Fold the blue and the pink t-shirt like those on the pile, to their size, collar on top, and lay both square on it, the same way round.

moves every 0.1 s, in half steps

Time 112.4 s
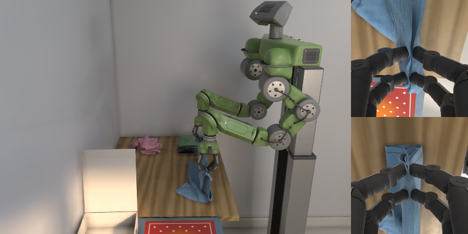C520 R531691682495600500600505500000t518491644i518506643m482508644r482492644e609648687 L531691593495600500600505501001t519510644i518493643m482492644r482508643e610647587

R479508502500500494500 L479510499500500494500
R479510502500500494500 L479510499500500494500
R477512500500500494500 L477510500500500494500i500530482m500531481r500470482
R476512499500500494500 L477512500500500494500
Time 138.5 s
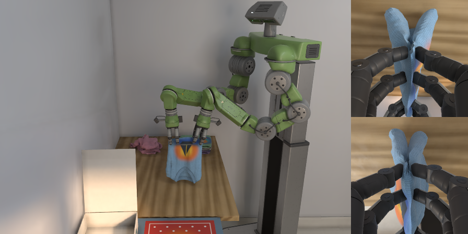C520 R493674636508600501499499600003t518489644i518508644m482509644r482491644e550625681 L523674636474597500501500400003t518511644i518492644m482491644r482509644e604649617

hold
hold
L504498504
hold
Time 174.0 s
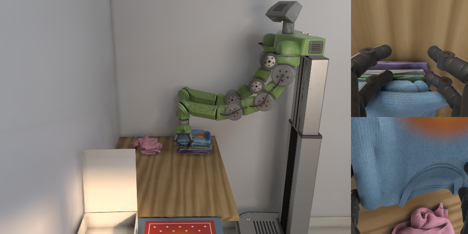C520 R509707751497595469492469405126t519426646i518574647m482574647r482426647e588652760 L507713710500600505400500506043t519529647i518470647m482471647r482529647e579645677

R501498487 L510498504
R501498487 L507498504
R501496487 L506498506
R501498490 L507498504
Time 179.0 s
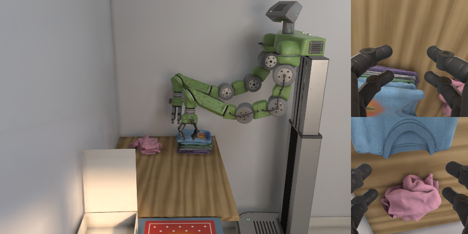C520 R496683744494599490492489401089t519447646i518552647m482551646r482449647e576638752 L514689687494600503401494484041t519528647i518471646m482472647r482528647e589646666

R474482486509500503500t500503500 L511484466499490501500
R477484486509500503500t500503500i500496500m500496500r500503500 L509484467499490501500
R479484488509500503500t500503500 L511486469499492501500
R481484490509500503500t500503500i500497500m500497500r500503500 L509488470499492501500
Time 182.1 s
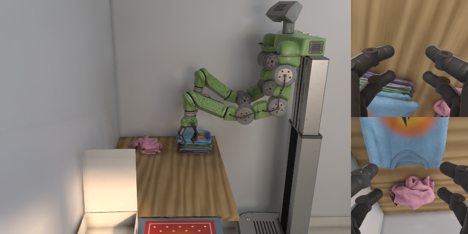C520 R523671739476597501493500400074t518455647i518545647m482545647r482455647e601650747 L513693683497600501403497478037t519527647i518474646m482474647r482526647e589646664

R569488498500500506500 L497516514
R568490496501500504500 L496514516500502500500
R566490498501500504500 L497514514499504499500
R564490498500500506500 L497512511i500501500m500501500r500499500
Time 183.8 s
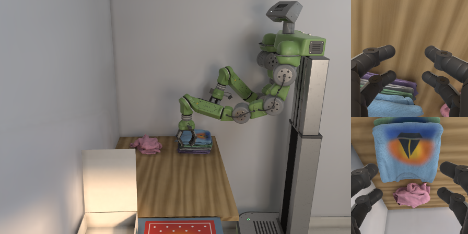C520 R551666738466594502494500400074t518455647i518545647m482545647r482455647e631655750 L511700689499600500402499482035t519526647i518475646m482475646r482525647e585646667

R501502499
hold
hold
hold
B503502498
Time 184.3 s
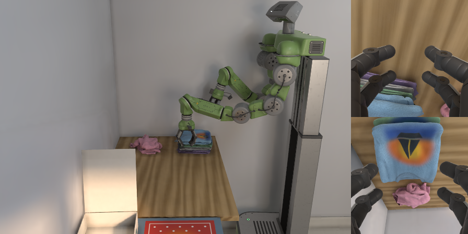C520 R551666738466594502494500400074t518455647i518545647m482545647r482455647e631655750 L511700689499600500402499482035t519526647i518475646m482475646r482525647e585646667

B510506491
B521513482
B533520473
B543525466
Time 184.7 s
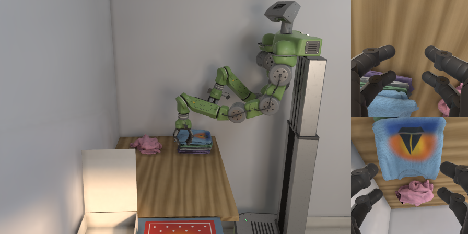C520 R546666739466594503489499401074t518455647i518545647m482545647r482455647e625655747 L504699692498600500401498486035t519526647i518475646m482475646r482525647e575646667

B550529460
L494504497500500497500 B553531457
B553531457
B550529459
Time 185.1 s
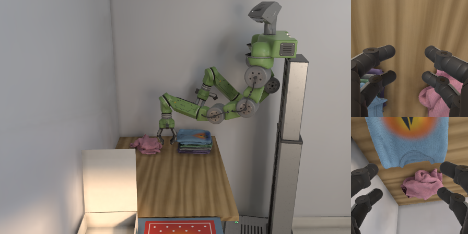C520 R527666741467594508477500403074t518455647i518545647m482545647r482455647e608655740 L479700699500600500400500498035t519526647i518475646m482475646r482525647e549646666

B545526463
L507496501 B536521469
B527516477
B515509487
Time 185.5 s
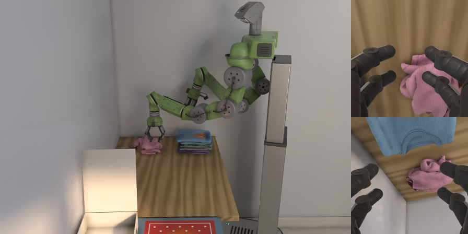C520 R514667744468594511468500405074t518455647i518545647m482545647r482455647e596655736 L463700707500600500400500507035t519526647i518475646m482475646r482525647e530646668

hold
hold
hold
hold
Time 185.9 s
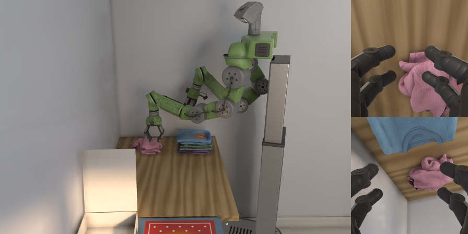C520 R515666745468594511468500405074t518455647i518545647m482545647r482455647e595655736 L463699708500600500400500508035t519526647i518475646m482475646r482525647e529646668

hold
hold
hold
hold
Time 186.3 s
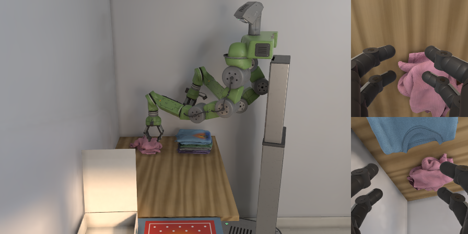C520 R514666745468594511468500405074t518455647i518545647m482545647r482455647e595655736 L462700708500600500400500508035t519526647i518475646m482475646r482525647e528646668

hold
hold
L500504497t500499500
L494512497
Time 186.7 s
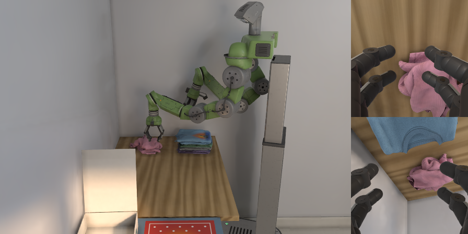C520 R515666745468594511468500405074t518455647i518545647m482545647r482455647e595655736 L463700708500600500400500508035t519525647i518475646m482475646r482525647e528646668

L491518497
L491518497
L493520496
L493520496i500501500m500501500r500499500
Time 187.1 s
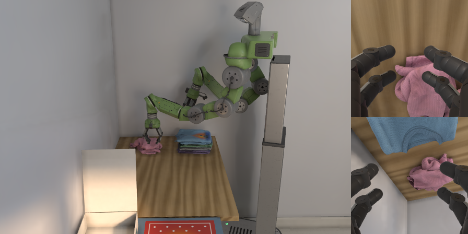C520 R514666745468594511468500405074t518455647i518545647m482545647r482455647e595655736 L461704708500600500400500508034t519525647i518475646m482475646r482525647e527647668

L494524497
L493526499
L490528499
L491528497t500499500
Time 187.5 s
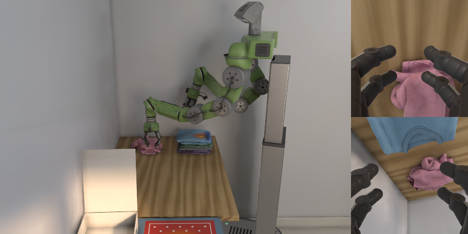C520 R514666745468594511468500405074t518455647i518545647m482545647r482455647e595655736 L459710707500600500400500508033t519525647i518476646m482476646r482524647e525647669

L493530499
L494530500
L496530501499500501500
L496532504496500501500
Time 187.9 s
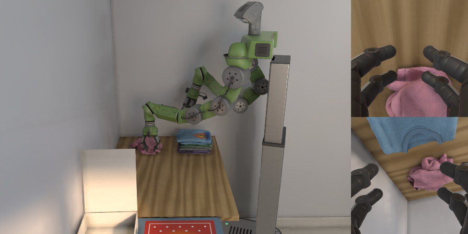C520 R514666745468594511468500405074t518455647i518545647m482545647r482455647e595655736 L457716707500600500400500508032t519524647i518476646m482476646r482524647e524648669

L496530510493500502500
L499526513493500502500
L500518517496500501500
L503512520
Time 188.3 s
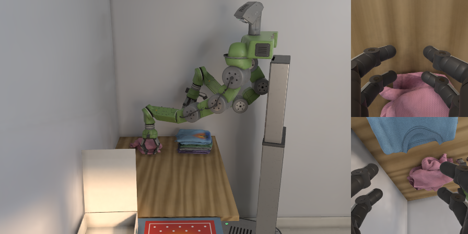C520 R514666745468594511468500405074t518455647i518545647m482545647r482455647e595655736 L456722710500600495400500508032t519524647i518476646m482476646r482524647e521646673

L503506520
L503502520
L503502517
L503502514
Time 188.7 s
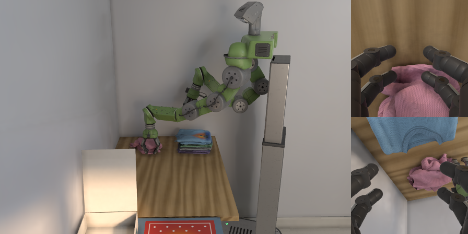C520 R514666745468594511468500405074t518455647i518545647m482545647r482455647e595655736 L456723714499600495400500508032t519524647i518476646m482476646r482524647e520644676

L503506506
L500506503
L503506500
L504508499
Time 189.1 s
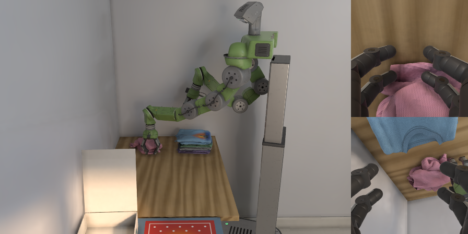C520 R514666745468594511468500405074t518455647i518545647m482545647r482455647e595655736 L456725715500600495400500508032t519524647i518476646m482476646r482524647e519644677

L501508499
L501506499
L501502499
hold
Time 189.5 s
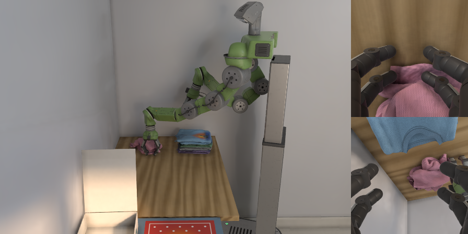C520 R514666745468594511468500405074t518455647i518545647m482545647r482455647e595655736 L456727715499600495400500508032t519524647i518476646m482476646r482524647e519643677

hold
hold
L501502499
L501504499
L501506499
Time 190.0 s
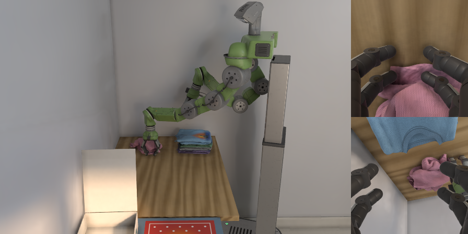C520 R514666745468594511468500405074t518455647i518545647m482545647r482455647e595655736 L456727715499600495400500508032t519524647i518476646m482476646r482524646e519643677

L503508497
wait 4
Lm500501501
hold
Lr500502501
L504506499m500501501
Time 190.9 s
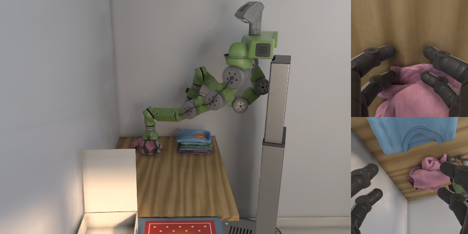C520 R514666745468594511468500405074t518455647i518545647m482545647r482455647e595655736 L456727715499600496400500508032t519524647i518476646m482476646r482523646e518643677

L504506499497500500500
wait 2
Lr500502501
hold
Lt500497500i500502501m500503501r500498501
Lt500497499i500503499m500504499r500497499
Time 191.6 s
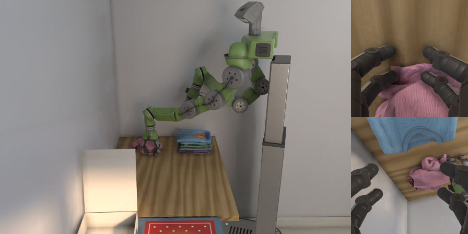C520 R514666745468594511468500405074t518455647i518545647m482545647r482455647e595655736 L456727716499600495400500508030t519522647i518476647m482477647r482523647e518643678

L503506497t500492497i500510497m500511497r500490497
Lt500498499i500502499m500502499r500498499
Lt500499501i500501501m500500501r500499501
Lt500502501i500499501m500499501r500501501
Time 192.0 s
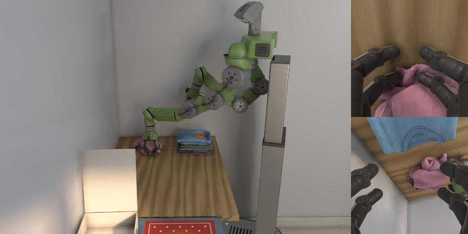C520 R514666745468594511468500405074t518455647i518545647m482545647r482455647e595655736 L456727716499600495400500508023t519519646i518480646m482482645r482518645e518643678

Lt500495499i500508498m500507499r500493499
L506504497t500499500i500501500m500498501r500501501
Lt500494499i500507498m500506499r500493499
Lt500501501i500498502m500498502r500502502
Lt500498500i500503500m500502500r500497500
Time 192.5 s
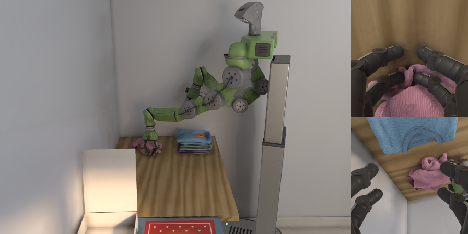C520 R514666745468594511468500405074t518455647i518545647m482545647r482455647e595655736 L456728716499600495400499508015t519515646i518485646m482486645r482514645e518643678

L506504497t500492497i500512496m500512496r500488496
L506506497t500498501i500502501m500501502r500500502
Lt500498499i500503499m500502500r500498500
Lt500503502i500495503m500494503r500506503
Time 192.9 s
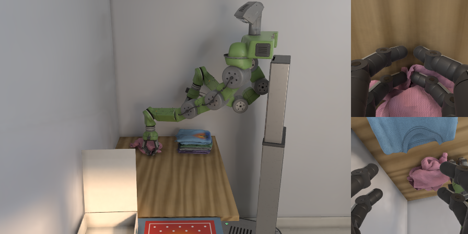C520 R514666745468594511468500405074t518455647i518545647m482545647r482455647e595655736 L456728715499600495400499508007t519512645i518489645m482490644r482510645e518643677

Lm500496502r500504502
L503506497t500500501i500499501m500498502r500502502
Lt500499500i500502500m500500501r500500501
Lt500492497i500512495m500509497r500491497
Lt500499500i500500501m500498501r500502501
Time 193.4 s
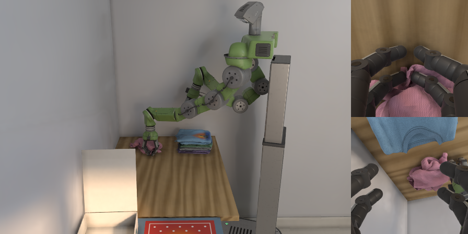C520 R514666745468594511468500405074t518455647i518545647m482545647r482455647e595655736 L456728716499600495400499508004t519511646i518491645m482490645r482509645e518643678

Lt500495498i500507497m500506498r500494498
Lt500502502i500496502m500496502r500504502
Lt500498499i500504498m500503499r500497499
L506508497t500501502i500498502m500495502r500502502
Lt500497501i500501502r500499502
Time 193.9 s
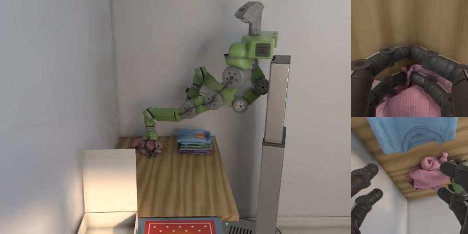C520 R514666745468594511468500405074t518455647i518545647m482545647r482455647e595655736 L456728716499600495400499508000t519509646i518493645m482490644r482508645e518643678

Li500501502
Lt500495500i500504501r500498502
L507508496t500495500i500505500r500498501
Lt500494499i500506499r500497501
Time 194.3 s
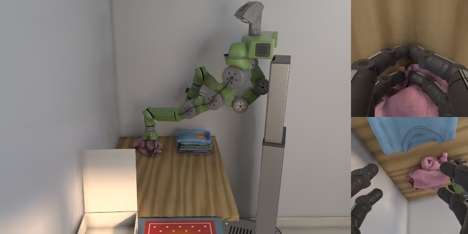C520 R514666745468594511468500405074t518455647i518545647m482545647r482455647e595655736 L455727716499600495400499508000t519506648i518493648m482488645r482506646e518643678

L508508497t500494499i500507499r500496501
Lt500491496i500514494m500508498r500491497
L510508496t500481490i500528484m500522490r500478488
Lt500472482i500540472m500535480r500467477
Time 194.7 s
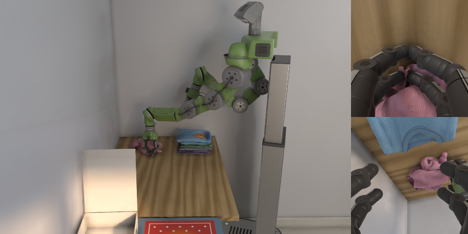C520 R514666745468594511468500405074t518455647i518545647m482545647r482455647e595655736 L456727716499600495400499508000t519504647i518494648m482488646r482504646e518643678

Lt500471481i500541470m500536478r500466475
hold
hold
Lt500473482
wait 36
L503494494500500500500
L503488489
L501480487501500501500
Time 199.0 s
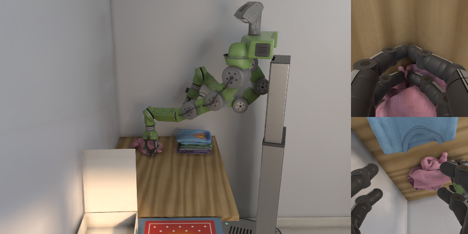C520 R514666745468594511468500405074t518455647i518545647m482545647r482455647e595655736 L456726715499600495400499508000t519503647i518494648m482488645r482504646e519644676

L501474487501500501500
L501470487503500503500
L500468486
L500466486503500503500
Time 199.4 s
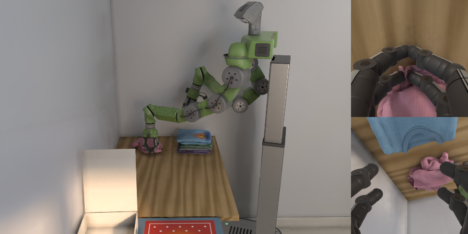C520 R514666745468594511468500405074t518455647i518545647m482545647r482455647e595655736 L456721712497600497400498508000t519503647i518494648m482488645r482504646e522646673

L497462486
L497462483503500503500
L497458483503500503500
L500458483504500501500
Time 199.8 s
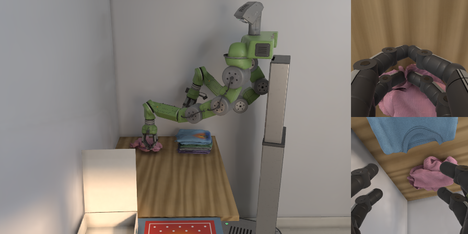C520 R514666745468594511468500405074t518455647i518545647m482545647r482455647e595655736 L455713709495600499400495508000t519503647i518494648m482488645r482504646e524647670

L498454482503500503500
L498452482504500507500
L498450482503500511500
L500448480502500513500
